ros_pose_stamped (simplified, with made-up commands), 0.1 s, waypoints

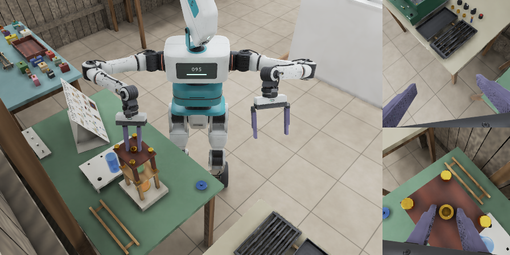R 519 -279 1057, 40 -1 -91, -3 -100 -1, 44. L 491 331 1130, 49 9 -87, 17 -98 0, 128. Base. Camera 1415 47 2112, -70 -5 -72, -4 100 -3
right_pose: {position: {x: 0.5194, y: -0.2794, z: 1.0566}, orientation: {x: 0.978, y: -0.016, z: 0.207, w: 0.000}}
right_gripper: {position: 0.0440}
left_pose: {position: {x: 0.4906, y: 0.3314, z: 1.1301}, orientation: {x: -0.962, y: -0.085, z: -0.258, w: 0.022}}
left_gripper: {position: 0.1280}
base: {forward: 0.0000, left: 0.0000, turn_left: 0.000}

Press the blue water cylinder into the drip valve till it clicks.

right_pose: {position: {x: 0.5185, y: -0.2804, z: 1.0826}, orientation: {x: 0.978, y: -0.016, z: 0.208, w: 0.000}}
right_gripper: {position: 0.0490}
left_pose: {position: {x: 0.4905, y: 0.3314, z: 1.1303}, orientation: {x: -0.962, y: -0.085, z: -0.258, w: 0.022}}
